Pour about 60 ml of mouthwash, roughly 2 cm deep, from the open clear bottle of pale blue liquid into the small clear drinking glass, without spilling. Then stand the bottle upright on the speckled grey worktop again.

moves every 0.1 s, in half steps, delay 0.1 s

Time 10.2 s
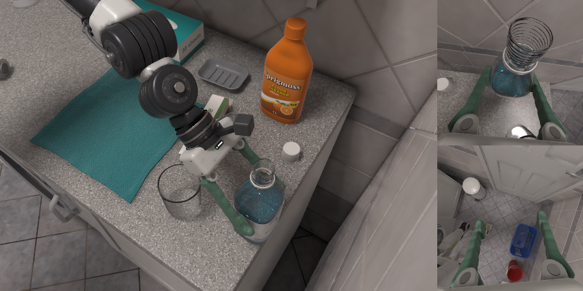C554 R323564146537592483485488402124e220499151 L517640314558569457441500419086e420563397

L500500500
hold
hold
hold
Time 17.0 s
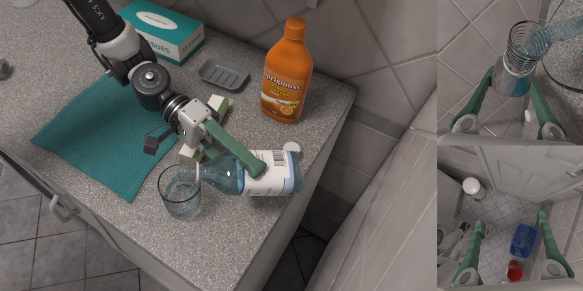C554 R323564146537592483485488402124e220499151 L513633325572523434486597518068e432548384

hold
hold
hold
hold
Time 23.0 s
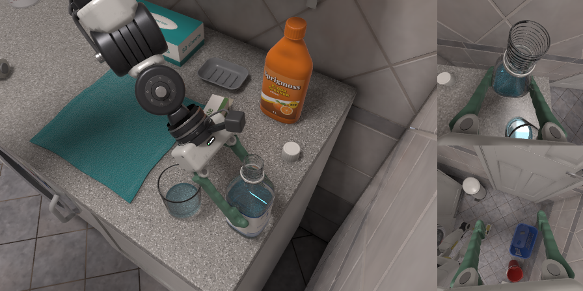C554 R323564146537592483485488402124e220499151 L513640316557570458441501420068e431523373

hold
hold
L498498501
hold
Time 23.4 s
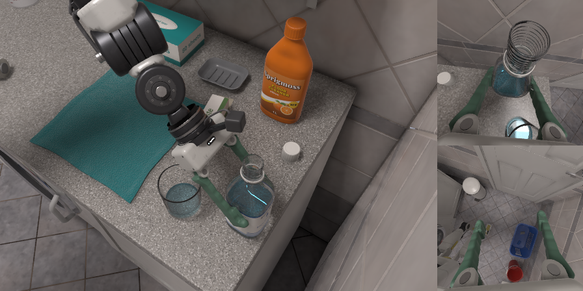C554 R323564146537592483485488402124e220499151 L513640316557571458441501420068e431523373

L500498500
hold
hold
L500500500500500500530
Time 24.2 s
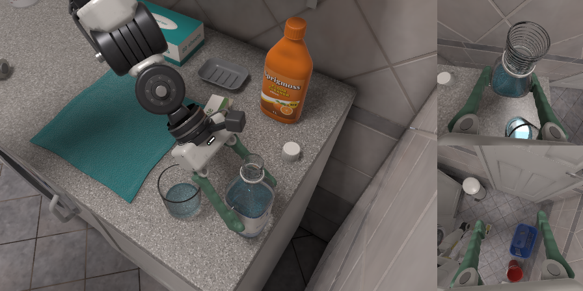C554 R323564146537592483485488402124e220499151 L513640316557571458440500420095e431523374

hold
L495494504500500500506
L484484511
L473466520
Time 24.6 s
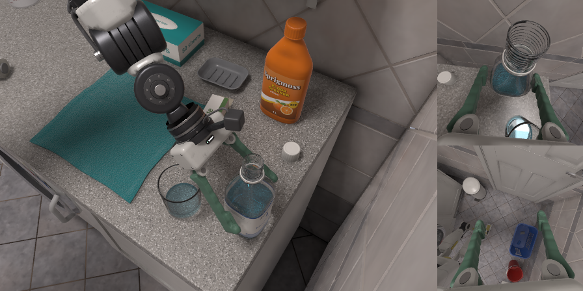C554 R323564146537592483485488402124e220499151 L512639316557571458441501420104e431522374

L460450528
L453436532
L447428538e438424509
L448426538501500502520
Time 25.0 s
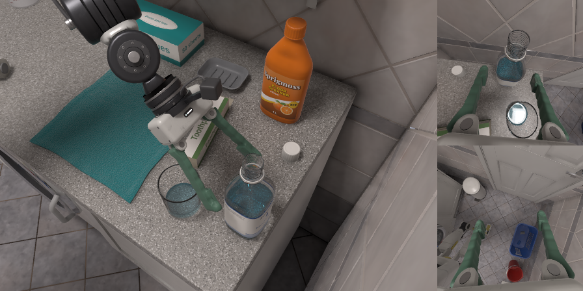C554 R323564146537592483485488402124e220499151 L503627322557570458441501420104e422513378

L454430534
L464444527
L474460520
L484476511
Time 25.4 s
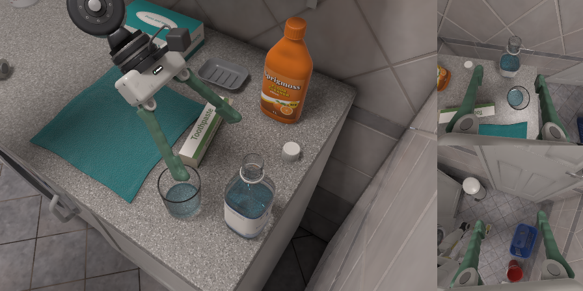C554 R323564146537592483485488402124e220499151 L494614329557571458441500419124e409498379

hold
hold
hold
L500500500
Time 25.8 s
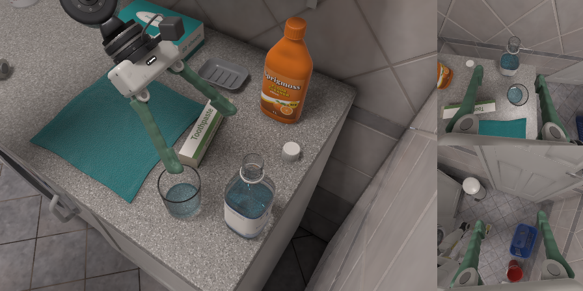C554 R323564146537592483485488402124e220499151 L493612330557571458441500420124e405496379

hold
hold
hold
hold
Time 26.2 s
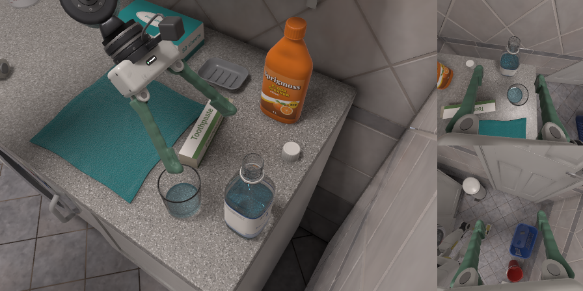C554 R323564146537592483485488402124e220499151 L493612330557571458441500420124e405496379

hold
hold
hold
hold
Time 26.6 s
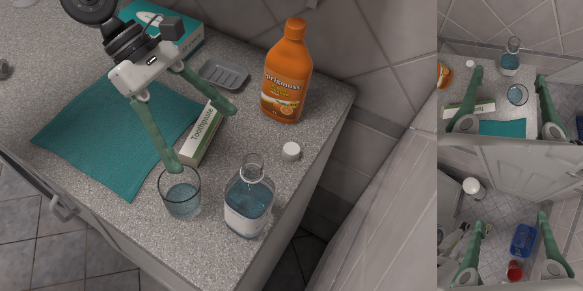C554 R323564146537592483485488402124e220499151 L493612330557571458441500420124e405496379

hold
hold
hold
hold
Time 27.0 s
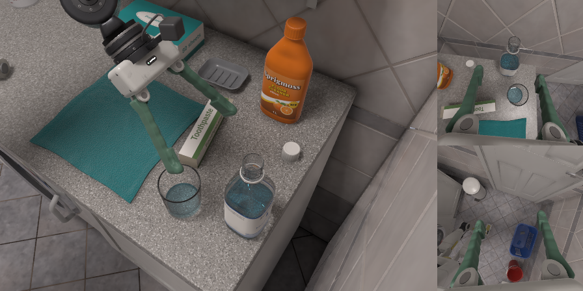C554 R323564146537592483485488402124e220499151 L493612330557571458441500420124e405496379

done
